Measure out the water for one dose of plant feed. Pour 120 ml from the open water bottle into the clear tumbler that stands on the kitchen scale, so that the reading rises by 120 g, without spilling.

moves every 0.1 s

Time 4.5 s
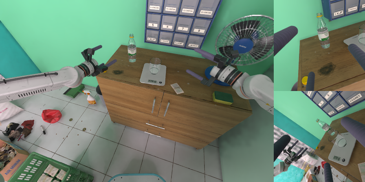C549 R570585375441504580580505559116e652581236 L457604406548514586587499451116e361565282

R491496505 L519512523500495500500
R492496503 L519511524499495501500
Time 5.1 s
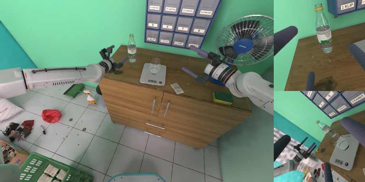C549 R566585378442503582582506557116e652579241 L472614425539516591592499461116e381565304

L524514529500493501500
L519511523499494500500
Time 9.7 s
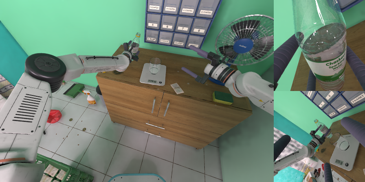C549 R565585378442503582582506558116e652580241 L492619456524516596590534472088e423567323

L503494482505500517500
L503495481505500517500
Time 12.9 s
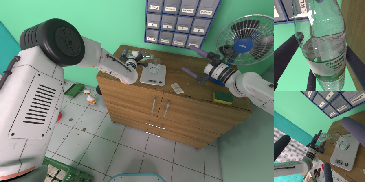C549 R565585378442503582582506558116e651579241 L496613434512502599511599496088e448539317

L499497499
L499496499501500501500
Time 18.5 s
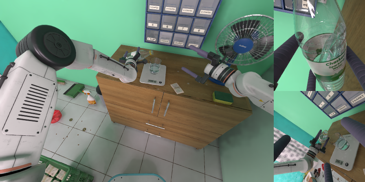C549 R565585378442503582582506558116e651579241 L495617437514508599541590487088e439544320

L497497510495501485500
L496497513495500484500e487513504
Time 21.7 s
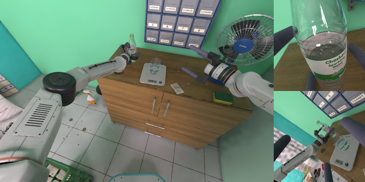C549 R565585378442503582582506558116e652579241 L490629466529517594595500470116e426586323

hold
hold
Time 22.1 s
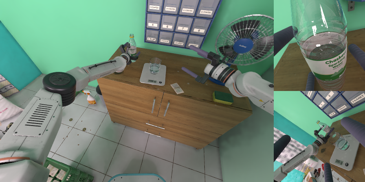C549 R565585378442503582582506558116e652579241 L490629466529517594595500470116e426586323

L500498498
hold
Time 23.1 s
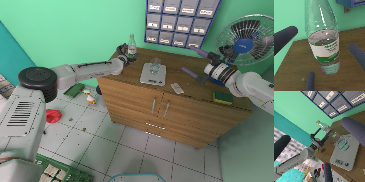C549 R565585378442503582582506558116e652579241 L485625453529517594596500470116e412578321

L487485462
L488486463
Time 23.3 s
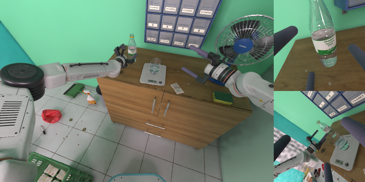C549 R565585378442503582582506558116e652580241 L482622445529517594596500470116e405572319

L490489468
L493492478
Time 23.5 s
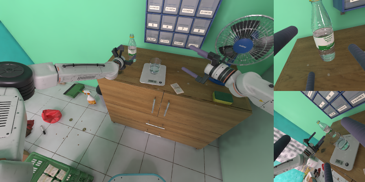C549 R566585378442503582582506558116e652580241 L481620439529517594595500470116e399569316

L497496490
L499498498
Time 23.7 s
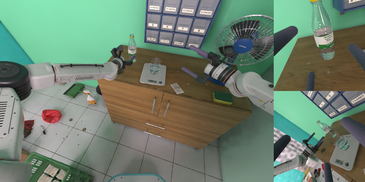C549 R566585378442503582582506558116e652580241 L480620437529517594595500470116e397568315

hold
hold
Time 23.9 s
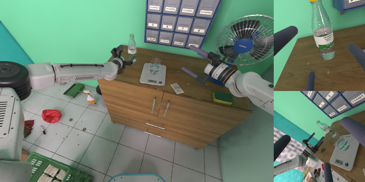C549 R566585378442503582582506558116e652580241 L480620437529517594595500470116e397568315

hold
hold
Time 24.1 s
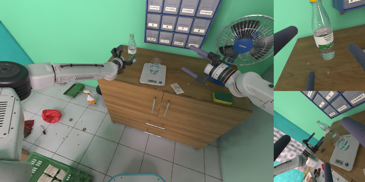C549 R565585378442503582582506558116e652580241 L480620437529517594595500470116e397568315

hold
hold
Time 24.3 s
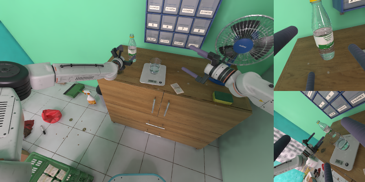C549 R565585378442503582582506558116e652580241 L480620437529517594595500470116e397568315

hold
hold
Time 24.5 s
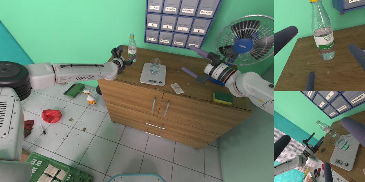C549 R565585378442503582582506558116e652580241 L480620437529517594595500470116e397568315

hold
hold
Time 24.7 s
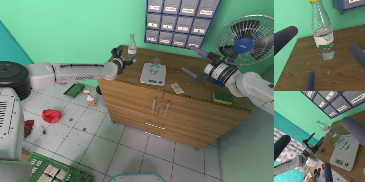C549 R565585378442503582582506558116e652580241 L480620437529517594595500470116e397568315

hold
hold
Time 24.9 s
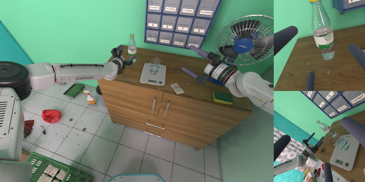C549 R565585378442503582582506558116e652580241 L480620437529517594595500470116e397568315

hold
hold
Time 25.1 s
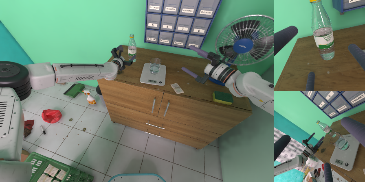C549 R565585378442503582582506558116e652580241 L480620437529517594595500470116e397568315

done
